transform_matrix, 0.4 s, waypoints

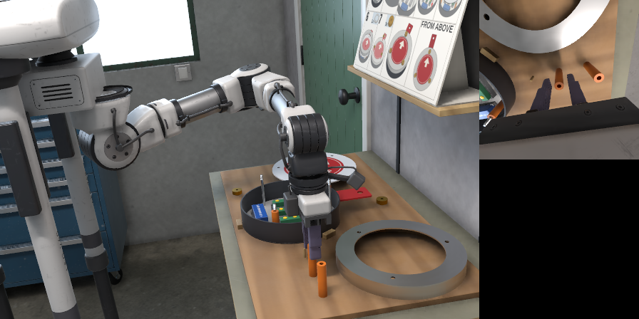R 609 -232 74, 0 0 -100, 0 -100 0, 31. Base. Camera 426 -1020 564, 8 93 -35, 99 -12 -10
matrix: 1.000 0.005 0.002 0.609 0.005 -1.000 -0.005 -0.232 0.002 0.005 -1.000 0.074; gripper: 0.031
base: 0.000 0.000 0.000

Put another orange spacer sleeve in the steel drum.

matrix: 1.000 0.005 0.002 0.609 0.005 -1.000 -0.005 -0.232 0.002 0.005 -1.000 0.073; gripper: 0.000
